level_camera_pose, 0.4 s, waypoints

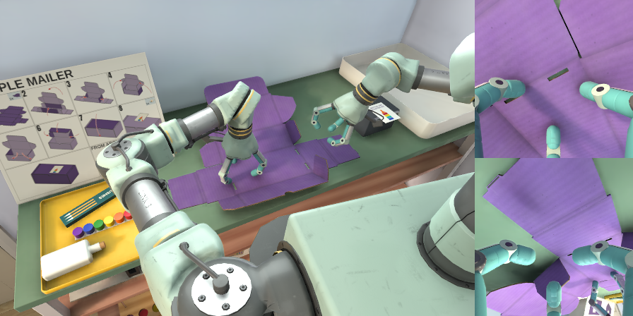R 260 608 678, -44 89 6, -65 -28 -71, 45, tips 0 -31 132, 27 15 132, -26 15 133. L 8 653 569, 0 100 1, -35 -1 94, 68, tips 0 41 141, 39 -22 140, -35 -21 140. Base. Camera 665, 0 73 69, 100 0 0
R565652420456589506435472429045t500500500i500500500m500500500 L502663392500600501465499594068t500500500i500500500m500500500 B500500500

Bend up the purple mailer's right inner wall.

R577654419476597502415480451045 L502667392500600500465500594053t500497500i494503501m502501500
